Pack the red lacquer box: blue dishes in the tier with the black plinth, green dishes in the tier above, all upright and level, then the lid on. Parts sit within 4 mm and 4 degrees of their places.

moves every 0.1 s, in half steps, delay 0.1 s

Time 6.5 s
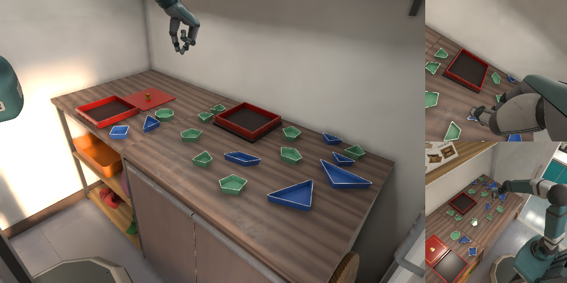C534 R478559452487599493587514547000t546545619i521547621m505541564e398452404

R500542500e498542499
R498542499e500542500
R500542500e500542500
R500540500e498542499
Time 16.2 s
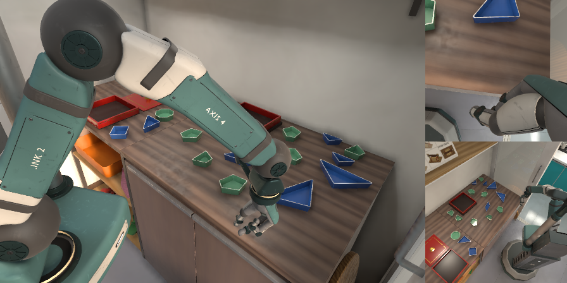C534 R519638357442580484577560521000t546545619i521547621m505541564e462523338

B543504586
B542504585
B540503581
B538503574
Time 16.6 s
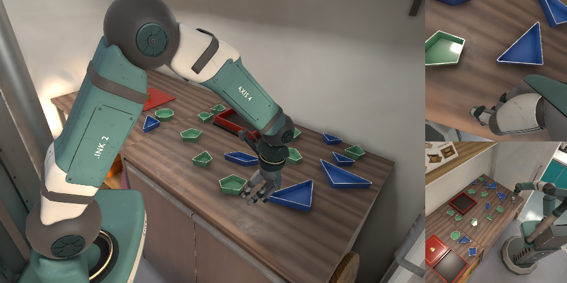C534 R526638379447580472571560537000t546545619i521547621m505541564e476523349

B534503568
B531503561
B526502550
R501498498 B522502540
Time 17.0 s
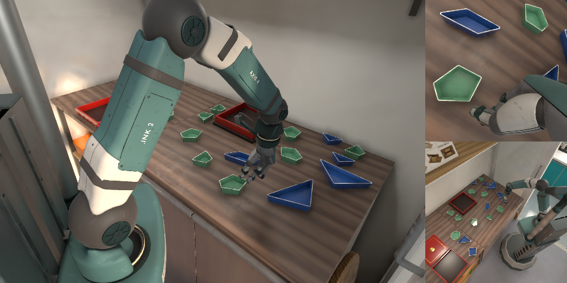C534 R528638401454580462562560551000t546545619i521547621m505541564e485523361

B516501530
B510501519
B505501508
R500500497
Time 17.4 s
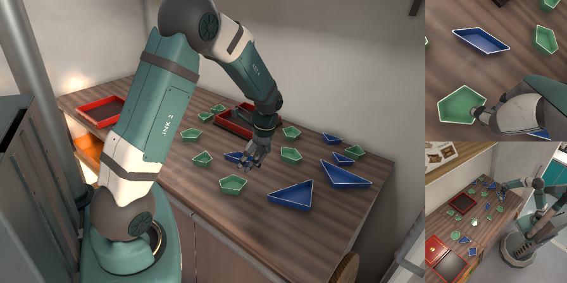C534 R528638413458580457555560558000t546545619i521547621m505541564e489523367

hold
hold
hold
hold
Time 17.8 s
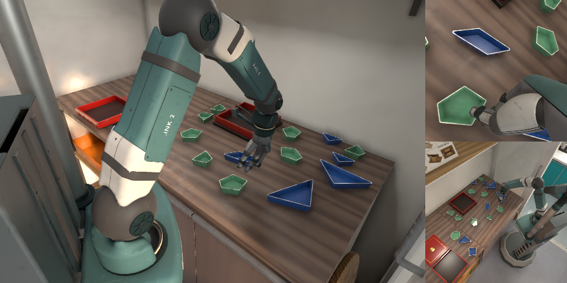C534 R528638413458580457555560558000t546545619i521547621m505541564e489523367

R502502520500480500500 B500500500
R506504543500456500500
R511510574500428500500
R513512594500410500500
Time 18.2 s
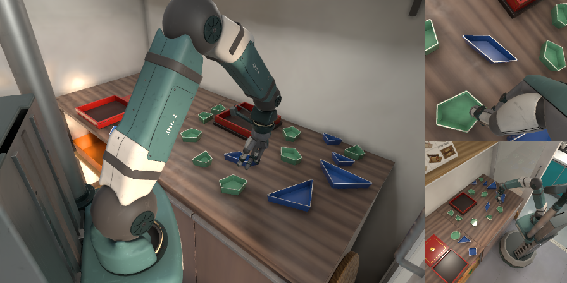C534 R530638419468580449542560568000t546545619i521547621m505541564e490524370

R510512607500398500500
R508512610500394500500
R506514609500394500500
R506514606500398500500
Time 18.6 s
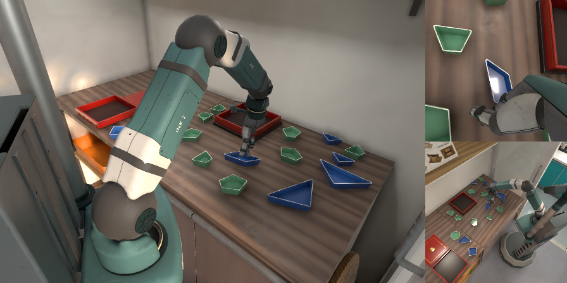C534 R533641441511580440485561578000t546545619i521547621m505541564e493535385

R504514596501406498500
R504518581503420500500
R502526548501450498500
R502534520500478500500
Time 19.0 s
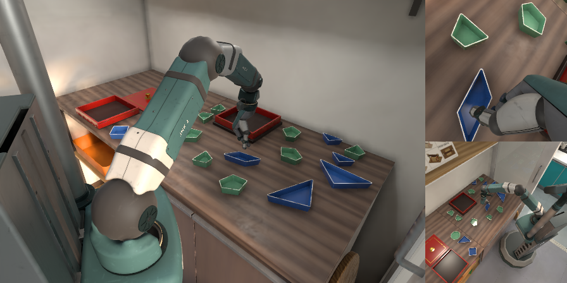C534 R535644459541580456445560558000t546545619i521547621m505541564e493547397

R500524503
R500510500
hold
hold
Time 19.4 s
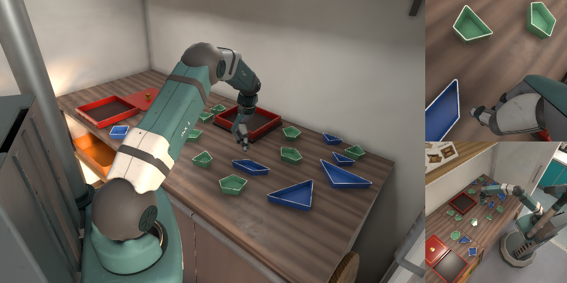C534 R535649462545580460439560552000t546545619i521547621m505541564e494551400

R511500480501506498500
R523500459501514498500
R530500445500518500500
R531504443500518500500
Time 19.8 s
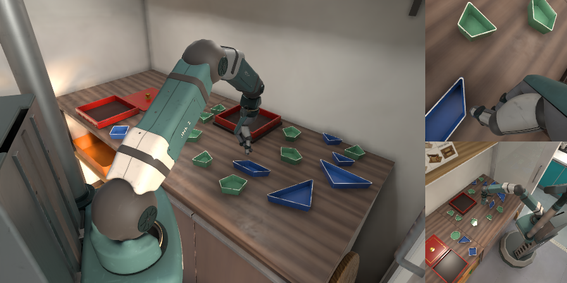C534 R538649458544580459442560555000t546545619i521547621m505541564e495549398

R525514451500516500500
R519522464500512500500
R511530480
R504530493
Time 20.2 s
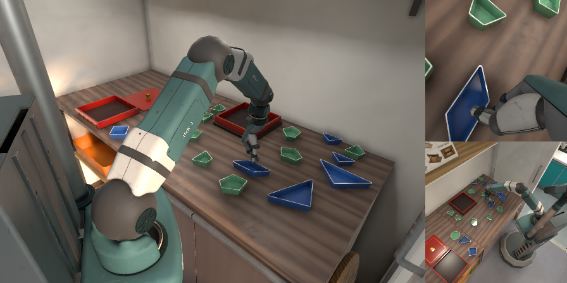C534 R543651448539580454449560561000t546545619i521547621m505541564e498546394

R498520499
hold
hold
hold
Rt490508498
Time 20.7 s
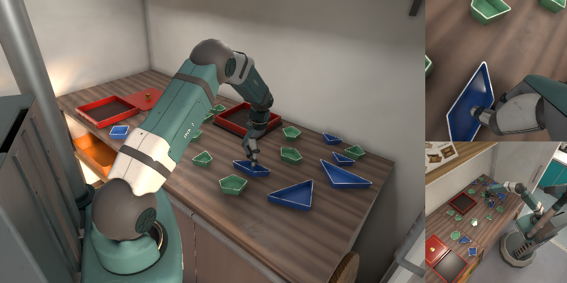C534 R543656447539580454449560561000t546545619i521547621m505541564e499548394

hold
Rt490506499
Rt491504499
Rt491504499
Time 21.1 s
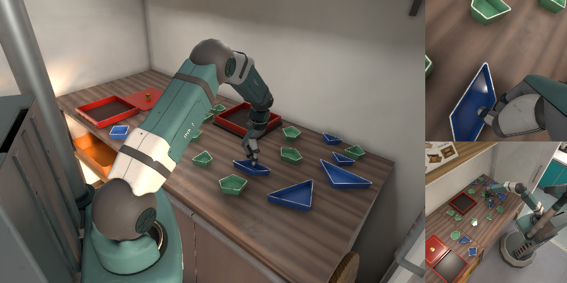C534 R543656447539580454449560561000t537551618i521547621m505541564e499548394

Rt491504499
Rt491504500
Rt491505500
hold
Ri501499499
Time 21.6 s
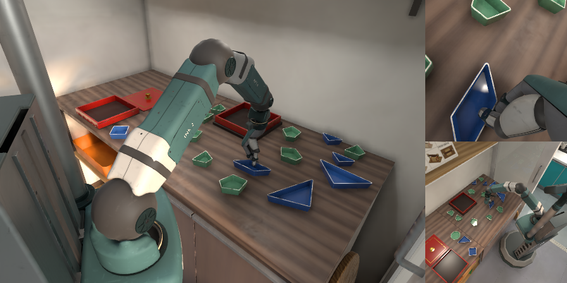C534 R543655447539580454449560561000t535552619i520548621m505541564e499548394

hold
hold
R500478500
R504454498
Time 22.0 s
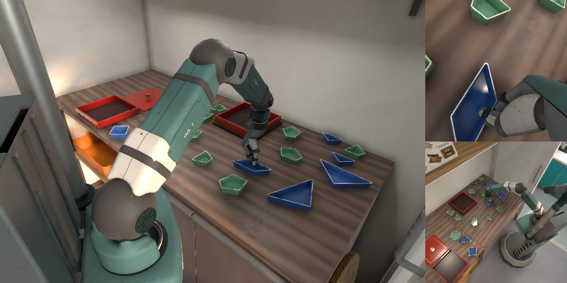C534 R543655447539580454449560561000t535552619i521548621m505541564e499548394

R524428496500496500500
R550422492501490498500
R587448489501482498500
R612480483501476498500
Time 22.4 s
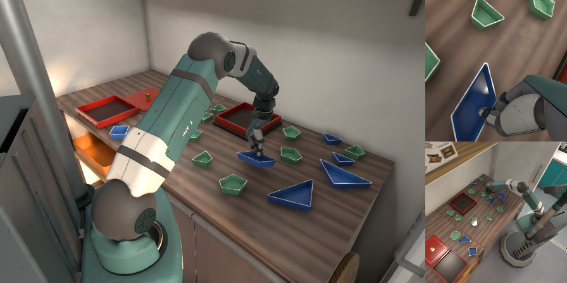C534 R546645446540580455448560560000t535553619i521549622m505541564e499543390

R613504482501476498500
R595512482503478497500
R556522489
R522530495
